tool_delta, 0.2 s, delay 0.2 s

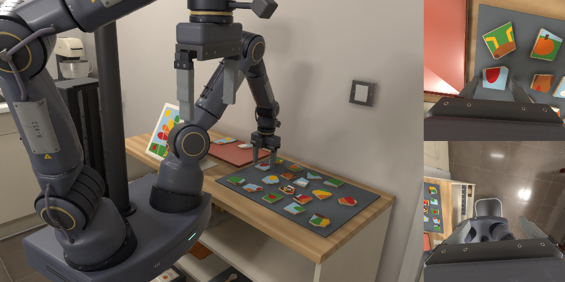R -1 133 528, 0 100 0, -55 0 -84, 110. L 217 558 1259, 0 100 0, 72 0 -69, 69. Base. Camera 587, 1 35 94, 100 -2 0

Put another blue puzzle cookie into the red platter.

R500500500500500500500 L500500505500500500482 B500500500
